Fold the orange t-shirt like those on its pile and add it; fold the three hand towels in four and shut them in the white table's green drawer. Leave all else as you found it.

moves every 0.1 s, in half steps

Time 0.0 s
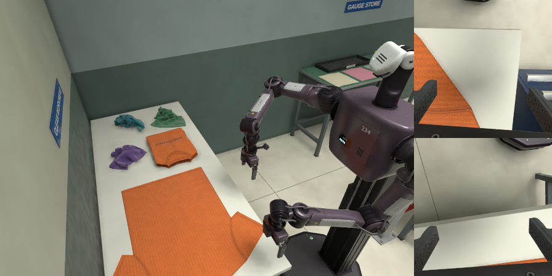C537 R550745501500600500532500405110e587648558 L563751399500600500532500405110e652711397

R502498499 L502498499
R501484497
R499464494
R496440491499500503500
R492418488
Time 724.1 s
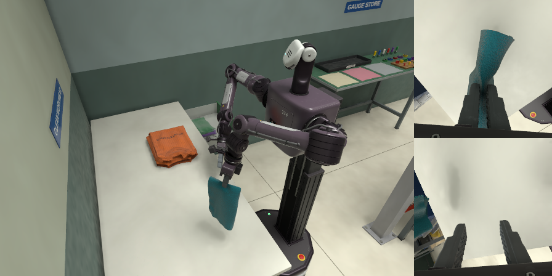C537 R512745509486567427513574566040e539653618 L514698433480598494537514592008e581613389

hold
L503500501499502498500
L504498500
hold
R504498498
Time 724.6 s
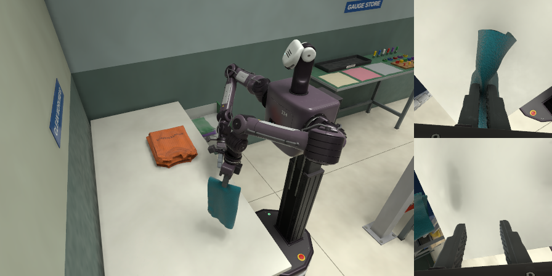C537 R512745509486567427513574566040e539653618 L514698433481598493538513592008e581613390

hold
hold
hold
hold
R503500496
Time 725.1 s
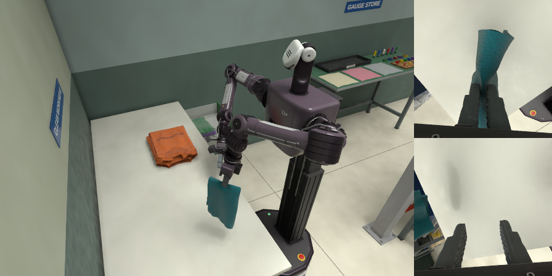C537 R512745509486567427513574566040e539653618 L514698433481598493538513592008e581613390

hold
hold
hold
hold
B501499498
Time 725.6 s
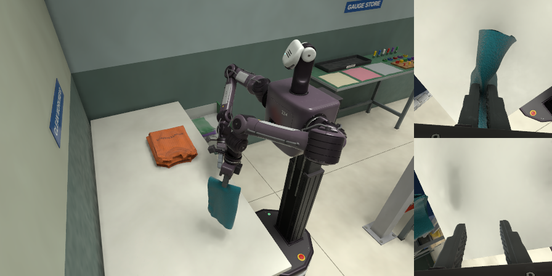C537 R512745508486567427513574566040e538653618 L514698433481598493538513592008e581613390

B503496494
B506493487
B509489480
B512484472
B515480466
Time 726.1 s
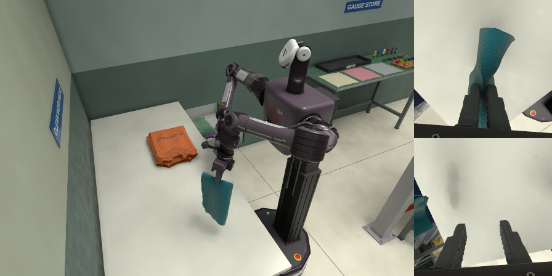C537 R508745515482567428516574565040e540653625 L507698440481598495542513590008e569613395

B518477460
R502498504 B521474454
B523470448
B525467442
B527464438
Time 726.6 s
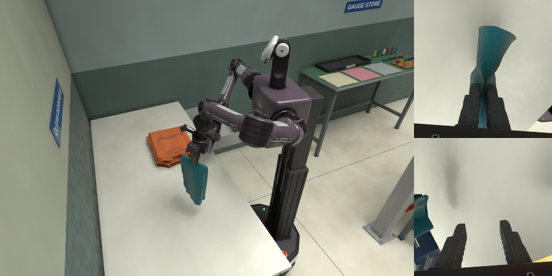C537 R496745542470567432528574561040e547653646 L482698468480598498557513581008e533613414

B528462433
B530459429
B531457426
B533455423
B533454421
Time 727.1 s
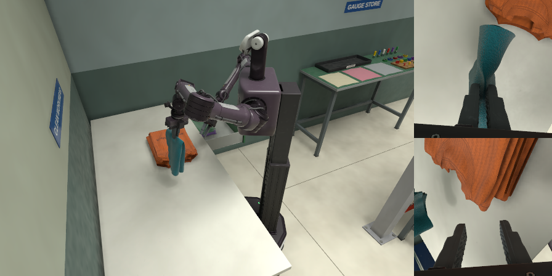C537 R487745592452567444544574550040e564653673 L451698525480598504578513561008e488613455

B534452418
B534452418
B535452417
B535452417
B534452418
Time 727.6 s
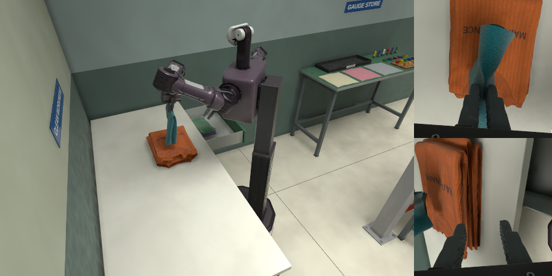C537 R493745645436567462558574534040e593653698 L439698593482598510593513533008e452613514

B534452419
B533453421
B532456423
B531458426
B530459430
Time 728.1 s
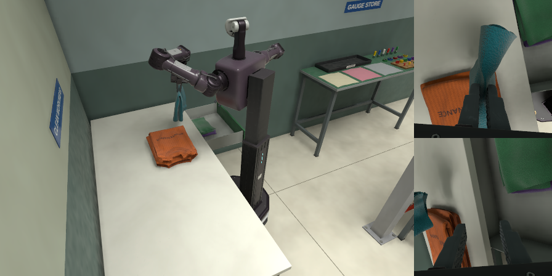C537 R515745691428567482565574515040e626653712 L448698658486598514599514504008e436613579

B528461434
B527465438
B525468443
B522471449
B519474455
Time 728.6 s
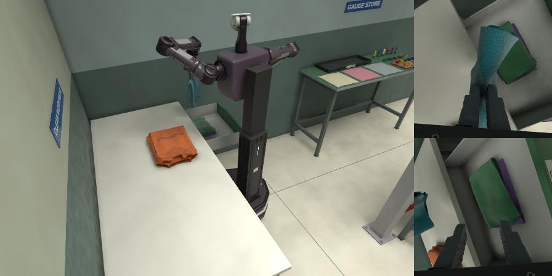C537 R541745721426567499567574500040e653653716 L468698704490598517597514481008e438613629

B517478461
B515481467
B512485473
B509489480
B506493488
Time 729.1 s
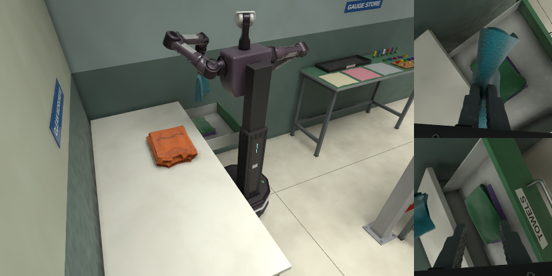C537 R556745733426567508566574492040e668653716 L481698724492598518594514470008e444613655

B503497495
hold
hold
hold
hold
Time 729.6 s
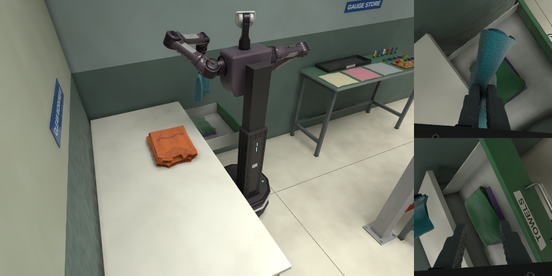C537 R557745734426567509566574491040e669653716 L483698726492598519594514469008e444613657

hold
hold
hold
R498498496
hold
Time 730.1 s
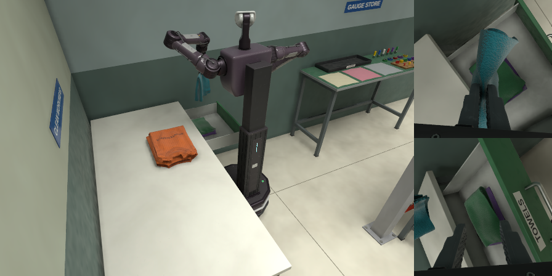C537 R557745735426567509566574491040e669653716 L483698727492598518594514469008e444613657

hold
hold
hold
hold
hold
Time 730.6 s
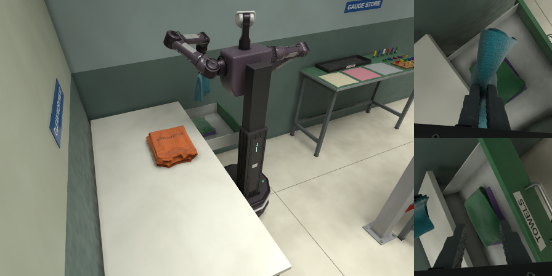C537 R557745735426567509566574491040e668653716 L483698727492598518594514469008e444613657

hold
hold
hold
hold
hold
